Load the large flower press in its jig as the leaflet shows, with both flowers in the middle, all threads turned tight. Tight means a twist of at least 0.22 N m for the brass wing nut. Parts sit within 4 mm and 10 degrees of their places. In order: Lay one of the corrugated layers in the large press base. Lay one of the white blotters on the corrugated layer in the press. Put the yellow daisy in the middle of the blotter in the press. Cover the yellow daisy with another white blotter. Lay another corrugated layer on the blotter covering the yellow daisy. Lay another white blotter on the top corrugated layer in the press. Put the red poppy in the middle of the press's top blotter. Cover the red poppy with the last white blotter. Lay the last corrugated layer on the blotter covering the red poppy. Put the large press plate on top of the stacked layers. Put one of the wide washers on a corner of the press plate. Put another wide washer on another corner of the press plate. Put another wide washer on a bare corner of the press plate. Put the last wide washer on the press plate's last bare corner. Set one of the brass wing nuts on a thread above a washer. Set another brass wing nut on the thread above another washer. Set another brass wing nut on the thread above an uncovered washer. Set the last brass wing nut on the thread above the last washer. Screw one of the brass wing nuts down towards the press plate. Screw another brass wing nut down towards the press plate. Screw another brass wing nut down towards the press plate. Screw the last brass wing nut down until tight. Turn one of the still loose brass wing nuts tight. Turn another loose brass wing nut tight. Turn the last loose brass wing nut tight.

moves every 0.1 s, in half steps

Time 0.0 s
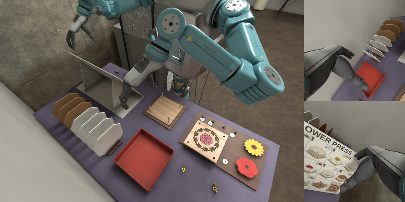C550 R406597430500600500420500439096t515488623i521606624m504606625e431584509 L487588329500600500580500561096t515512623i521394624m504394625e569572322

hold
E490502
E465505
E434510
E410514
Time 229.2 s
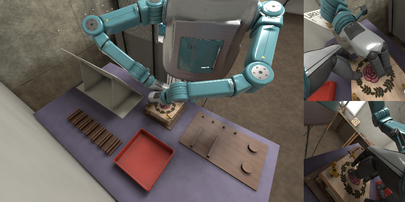C550 R516650376525596489589473464003t515534623i516561625m506544575e430576423 L502648364507598519593500463024t515479624i515424625m507456574e590593352

L489502461i501508499
L472502471
L461502483i500502500
L458502501
L461502517i499497501
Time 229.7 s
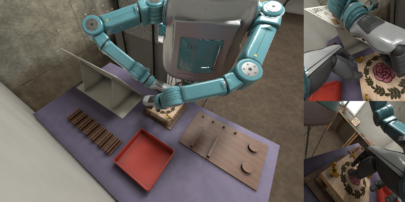C550 R516650376525596490589473464003t515534624i516561625m506544575e430576423 L495648360507598519593500463019t515479625i516434624m507456574e582592356

Rt496467502 L474502530i499495501
L487502536i498493501e499496498
L506502536i499492501
L521502531i499493501
L533502517
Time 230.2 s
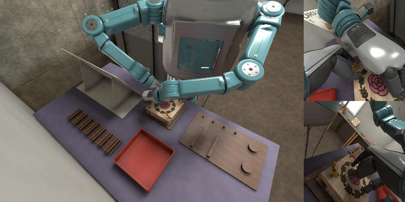C550 R516650376525596490589473464004t515533624i516561625m506544575e430576423 L496648368507598519593500463024t515479625i514424626m507456574e583592355

L538502500i501500500
Rt496469501 L534502482i501503500
L524502469i501505500
L509502463i501507499
Rt497471502 L494502462i501508499
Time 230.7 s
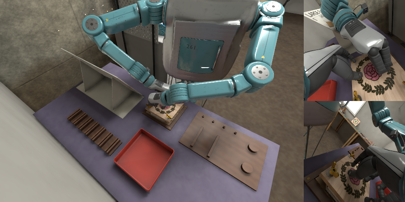C550 R516650376524596490589473464006t515532624i516561625m506544575e430576423 L502648363507598519593500463023t515479625i516425626m507456574e590593352

L477502468i500507499
Rt497472502 L463502478
Rt497473502 L459502497
L460502513i499497500
Rt497474501 L471502526i499495501
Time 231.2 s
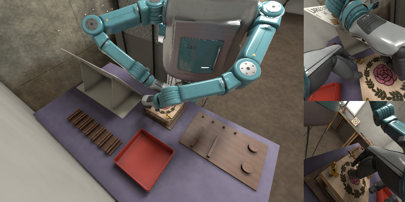C550 R516649376524596490589474464005t515532624i516561625m506544575e430576423 L494648361507598519593500463019t515479625i516434624m507456574e581592356

L483502533i499493501
L501502535i499492501e512498492
Rt497474502 L515502533i499493501
Rt497475503 L530502520
L537502505i501500500
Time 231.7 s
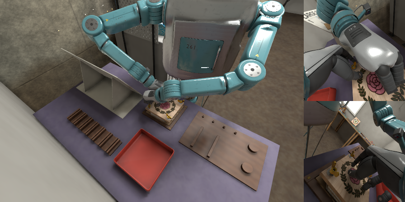C550 R515650376524596490589474464005t515533623i516561625m506544575e430576423 L497648368507598519593500463024t515479625i514423626m507456574e584592354

Rt497475503 L536502488
Rt497475503 L530502475i501505500
L514502466i501507500
Rt497476503 L500502460i501508499
L482502466i500507499
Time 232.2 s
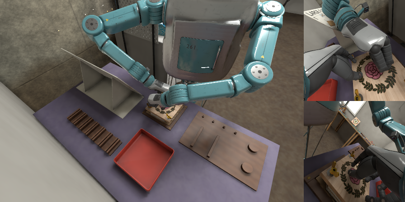C550 R515650376524596490589474464004t515533624i516561625m506544575e430576423 L502648362507598519593500463022t515479625i516428625m507456574e589593352

L468502475
L459502490
L459502505i499498500
Rt498477503 L470502523i499496501
L483502531i499494501
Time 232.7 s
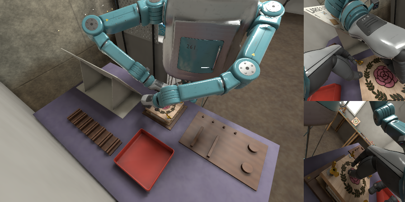C550 R515650376524596490589474464004t515533624i516561625m506544575e430576423 L494648361508598519593500463019t515479625i516434624m507456574e580592357

Rt497477503 L491502524i499493501
Li499493501
Li500494501
hold
hold
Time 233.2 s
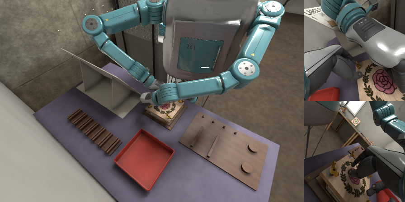C550 R515650376524596490589474464004t515533624i516561625m506544575e430576423 L493648364507598519593500463022t515479625i515426626m507456574e580592357

Rt497477502
hold
L501502502i501500500
L508502510i501500499
L514500518i501501499e520498485
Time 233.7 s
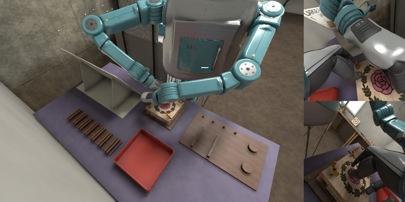C550 R515650376524596490589474464004t516534624i516561625m506544575e430576423 L494648366507598519593500463023t515479624i515425625m507456574e581593356

L525500517e530496482
L532500508i501503500e537500479
L535502493e536502482
L532502477i500505500
L518502467i500506500
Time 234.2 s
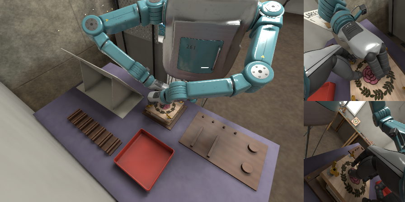C550 R515650376524596490589474464004t515534624i516561625m506544575e430576423 L502648365507598519593500463023t515479625i515425626m507456574e590592352

L502502461i500507500
L484502463
L470502474i500503499
L461502492
L458502507i499496500
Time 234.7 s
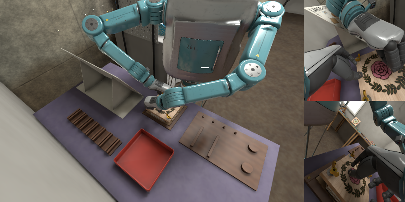C550 R515650376524597490589474464004t515533624i516561625m506544575e430576423 L497648359508598519593500463017t515479625i516437623m507456574e584592354

L463500523i498492502
Rt497478503 L475502538i498490502
L494504540i499491502
L512502536i500492501
L525502525i500494500
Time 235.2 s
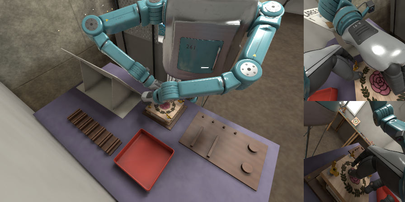C550 R515650376524596490589474464003t515534624i516561625m506544575e430576423 L495648367507598519593500463024t515479625i514424626m507456574e582593355

L535502512i501498500e539498479
L535502493i501502500
L527502479i502505500
L510502486i501507499
L496500499i501508499
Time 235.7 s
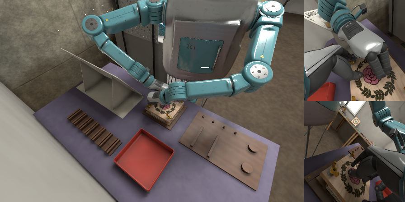C550 R515650376524596490589474464003t515534624i516561625m506544575e430576423 L501648366507598519593500463024t515479624i515423626m507456574e589593352

L494480502i500508499
L503460491498504501500i500507499
L525464462491512505500
L546482436486522509500i500500501
L558494420482526510500i499498501
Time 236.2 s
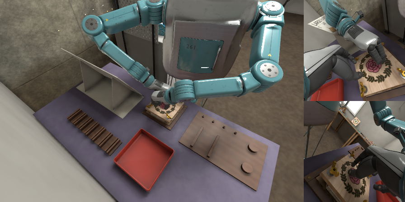C550 R515650376524596490589474464004t515534624i516561625m506544575e430576423 L506642359505599512589501455021t515479625i516430625m507456574e594589349

Rt498477502 L558498420482526510500e545490483
L546498434485522507500i500499500
L533500453489516506500
L517502474494508502500
L507502489
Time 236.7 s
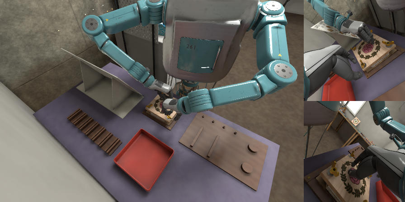C550 R515650376524596490589474464004t515533623i516561625m506544575e430576423 L517641344500600500580500440022t515479625i515428626m507456574e602588346

hold
L497500499500500500500
hold
Rt498478503
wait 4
L497504497
hold
Rt498478504
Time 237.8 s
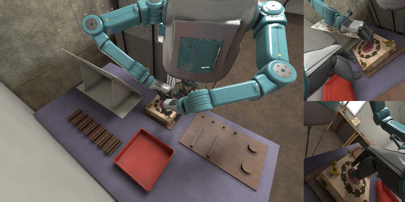C550 R515650376524596490589474464004t515533623i516561625m506544575e430576423 L517641343500600500580500440022t515479625i515428626m507456574e602588346

hold
hold
L499514498
Rt498477502 L499528496
L499532496
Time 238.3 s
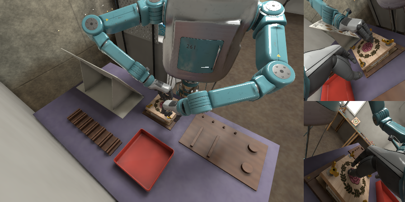C550 R515649376524596490589474464003t515534625i516561625m506544575e430576423 L517643344500600500580500440022t515479625i515428626m507456574e601590347

L497526499
Rt498477501 L498516513
L498508526
L509502527
Rt497477502 L521500520
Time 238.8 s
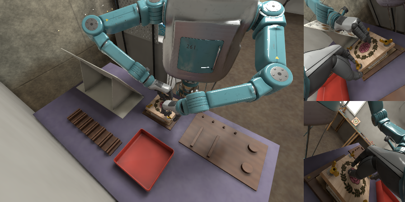C550 R515650376524596490589474464004t516534623i516561625m506544575e430576423 L517647347500600500580500441022t515479625i515428626m507456574e603592347

L533502510
Rt497477503 L536502494e535496493
L530502477e525494494
L520502466i500504499e511496496
L504502461i500506499
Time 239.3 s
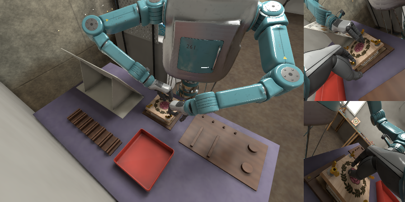C550 R515650376524596490589474464004t515533623i516561625m506544575e430576423 L525648346500600500580500440024t515479625i515424626m507456574e610592346

L489500461i500506499
L474500471i500505499
Rt498478504 L463500485
L459500503
L463502516i499497501
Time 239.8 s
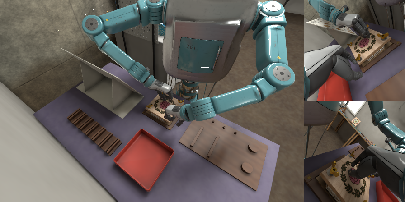C550 R515650376524597490589474464004t515533624i516561625m506544575e430576423 L520648340500600500580500440019t515479625i516433624m507456574e602591347

L474502530i499495501
Rt498478502 L489504537i499493502
L506504536i499493501
L519502527i499494501
L532502513i500496500e537496492
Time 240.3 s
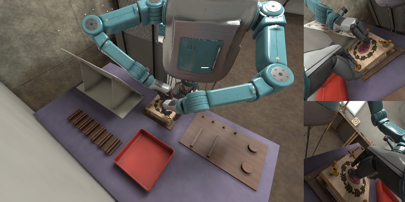C550 R515650376524596490589474464003t516534624i516561625m506544575e430576423 L518648349500600500580500441022t515479625i514426626m507456574e604592347

L537502498
L534502481i501501500
Rt498477502 L526502470i501504500
L511502463i501507500
L495502459i501508499
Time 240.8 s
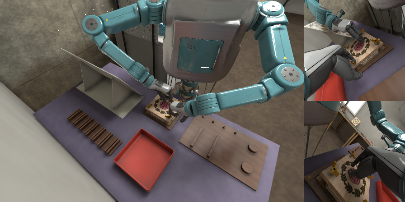C550 R515650376524596490589474464003t515534624i516561625m506544575e430576423 L525648346500600500580500440025t515479624i515421626m507456574e610592346

L477500468i501509499
L463500478i500506499
Rt498478503 L458500495
L459500511i499499500
L471502526i499496501
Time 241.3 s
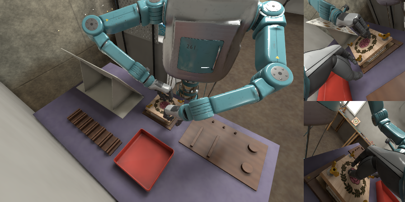C550 R515650376524597490590474464004t515533623i516561625m506544575e430576423 L518648341500600500580500440019t515479625i516434624m507456574e601591347

L482502535i499494501
L499502536i499493501e513498496
L514502531i499493501
L529502518i499495501
Rt498478504 L535502505
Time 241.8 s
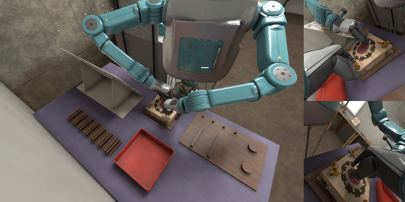C550 R515650376524596490589474464004t515533623i516561625m506544575e430576423 L519648349500600500580500441023t515479625i514425626m507456574e606591346

L534502487
L529502472i501503500
L515502461i501505499
L499502458i501507499
Rt498477502 L482502464i501508499
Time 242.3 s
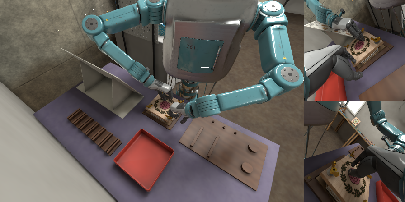C550 R515650376524596490589474464003t515534625i516561625m506544575e430576423 L525648344500600500580500440024t515479624i515423626m507456574e609592346

L467500475
L459500490i500503499
L458500507
L467502521i499497500
Rt498477502 L477502533i498495501e492496501
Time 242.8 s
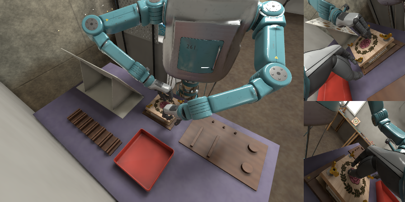C550 R515650376524597490589474464004t515534624i516561625m506544575e430576423 L517648342500600500580500440019t515479625i516434624m507456574e601592348

L493502536i498493501
L509502533i499493501
L526502523i500494501
L535502510
L537502490
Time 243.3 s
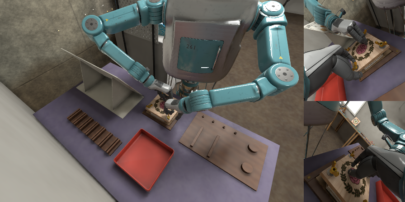C550 R515650376524596490589474464004t515534624i516561625m506544575e430576423 L521648349500600500580500441024t515479625i514423626m507456574e607592346

L530502475i501502500
L518502465i501504500
L504502461i501507500
Rt498477502 L486502465i501508500
L472500473i500508499
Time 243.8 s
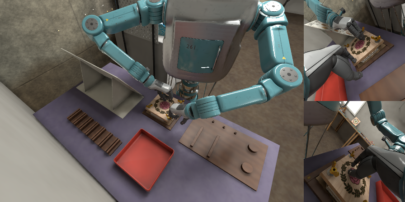C550 R515650376524596490589474464004t515533624i516561625m506544575e430576423 L525648343500600501580500440023t515479624i516425626m507456574e608592346

Rt498477502 L478500484
L487500494
hold
Li499497500
Li498496501
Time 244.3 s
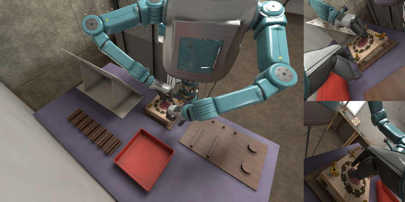C550 R515650376524596490589474464004t515533623i516561625m506544575e430576423 L522648341500600500580500440020t515479625i516432625m507456574e605592347

Li498495501
Rt498478503 Li498495501
Li499495500
hold
Li499495500
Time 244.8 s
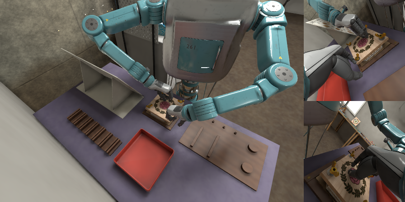C550 R515650376524596490589474464004t515533623i516561625m506544575e430576423 L522648341500600500580500440021t515479625i515430625m507456574e605591347

hold
Li500495501
hold
hold
Li500496500
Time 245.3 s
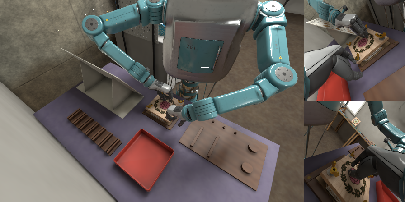C550 R515650376524597490589474464004t515533623i516561625m506544575e430576423 L522648340500600500580500440022t515479625i515428626m507456574e605591347

Rt498479504
L486502502
L469504508
L464504518
L469504527i499495500e480496502
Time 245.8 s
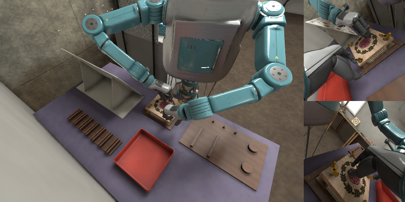C550 R515650376524597490589474464004t515534625i516561625m506544575e430576423 L518648342500600500580500440021t515479625i515428625m507456574e601592348

Rt498478502 L486502534
L501502535
L519502525i500501500
Rt498477502 L530502513i500503500
L535502499i500504500
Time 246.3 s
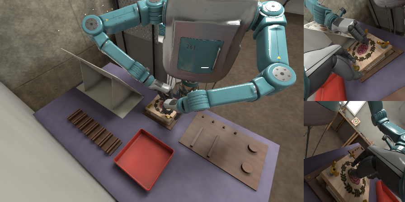C550 R515650376524597490589474464003t515534624i516561625m506544575e430576423 L519648350500600500580500440023t515479624i515425625m507456574e605592347

Rt498477502 L533502485
L524502471
L513502464
L496502463
Rt498477502 L481500466i500502500
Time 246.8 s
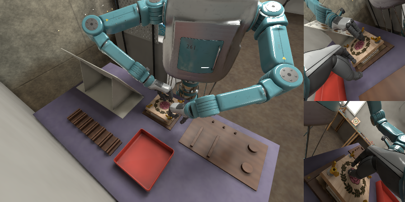C550 R515650376524596490589474464004t515533624i516561625m506544575e430576423 L524649344500600501580500440023t515479625i515426626m507456574e609592346

L467500477
L459500490
L459502509
L466502524e474494504
Rt498478503 L481502532i499496500
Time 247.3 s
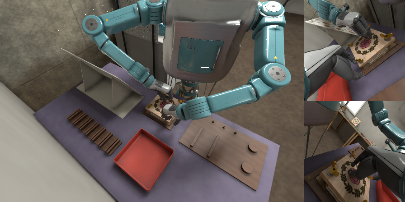C550 R515650375524597490589474464004t515533623i516561625m506544575e430576423 L516649343500600500580500440020t515479625i515431625m507456574e600591348

L499502534i499495500
Li500496500
L499502498
L497482490500502500500
L501458497499506503500
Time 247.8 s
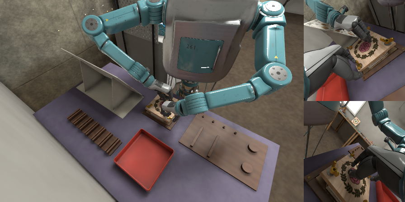C550 R515650376524596490589474464004t515533623i516561625m506544575e430576423 L516647346500600500580500440023t515479625i515426625m507456574e601591347

L516450510497516505500i500501500
L530456522497526509500i500502500
L539464529496534512500
Rt498478504 L540466531494536515500e546492491
L540470533496536514500e540492493
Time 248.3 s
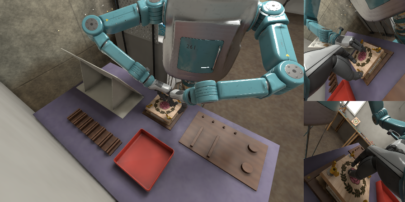C550 R515650376524596490589474464004t515533624i516561625m506544575e430576423 L524635352490599497563504423022t515479625i515428625m507456574e611587344

L538476534496536512500
L537488534495536510500
Rt498478502 L533500537494536508500
L530516539495536504500
L524532542494538502500
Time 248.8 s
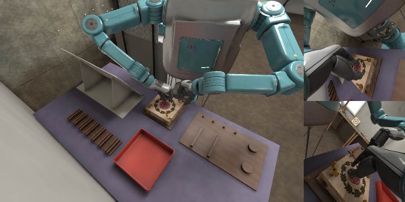C550 R515650376524597490589474464004t515534625i516561625m506544575e430576423 L533633363479598497533504406022t515479625i515428625m507456574e618589344

L519540540494532500500
L513540534496524499500
L506528519497516499500
L500512506
hold
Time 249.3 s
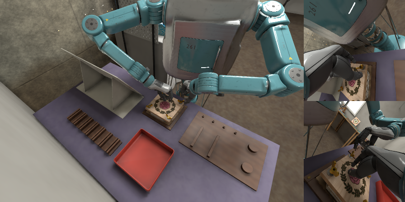C550 R515650376524597490589474464003t515534624i516561625m506544575e430576423 L536641370479598497514500401022t515479625i515428625m507456574e617592346

Rt498477502 L499502498
hold
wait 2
L499514498
L501528496
L499532496e499508503
